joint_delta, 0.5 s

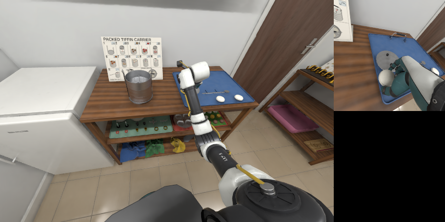R joints 44 24 98 2 -100 52, 593 -417 93, 21 15 -97, 59 -81 0, 34, tips 15 12 125, 15 79 125, 6 44 66, -10 41 59, -22 40 54. Torso joints 233. Base. Head -25 40. Camera 136 -41 508, 60 -32 -73, -42 -91 6

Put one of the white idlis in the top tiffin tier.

R674349416360430410485t500506500i500495500m500500500r500500501l500500500 B500500500
